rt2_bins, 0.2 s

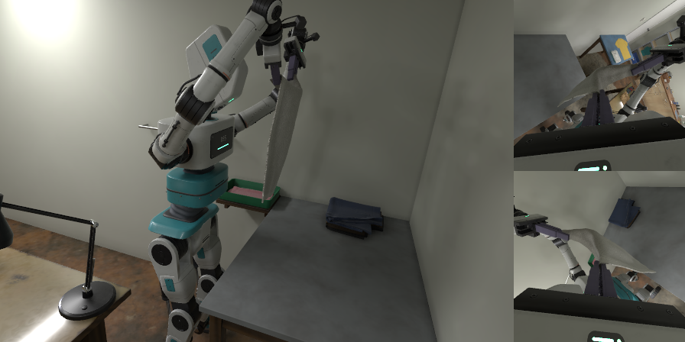R 376 -96 708, -5 73 -68, 28 -65 -71, 3. L 375 107 707, 12 -73 -67, -28 -67 69, 3. Base. Camera 664 -1104 751, -30 90 -32, 94 33 6

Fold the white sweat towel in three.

0 137 127 114 128 130 128 255 137 128 114 128 131 128 248 128 128 128
